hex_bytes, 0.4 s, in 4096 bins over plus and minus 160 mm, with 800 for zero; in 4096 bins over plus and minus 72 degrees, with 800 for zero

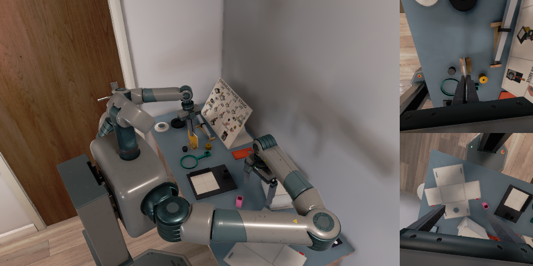R 220 1045 815, 0 100 0, -56 0 83, 128. L -65 1213 1366, 11 98 -18, 85 0 53, 5. Base. Camera 1317, -1 66 75, 100 2 0

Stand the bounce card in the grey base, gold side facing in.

8008008008008008000005E970883579F808649FFF800800800
